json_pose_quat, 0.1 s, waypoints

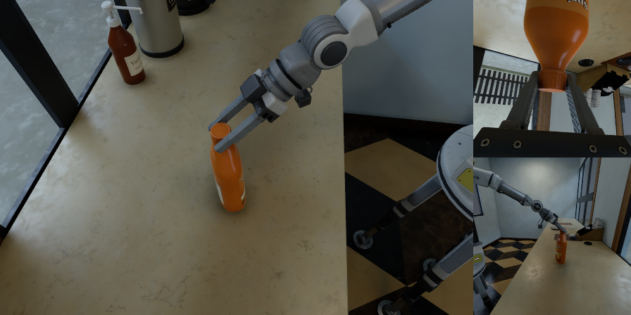R 381 616 244, 25 71 -66, -94 33 0, 38. Camera 47 794 718, 48 -31 -82, -58 -81 -3
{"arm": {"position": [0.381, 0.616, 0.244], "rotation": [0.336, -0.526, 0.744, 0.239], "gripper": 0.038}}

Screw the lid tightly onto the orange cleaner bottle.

{"arm": {"position": [0.420, 0.628, 0.252], "rotation": [0.336, -0.532, 0.740, 0.239], "gripper": 0.029}}
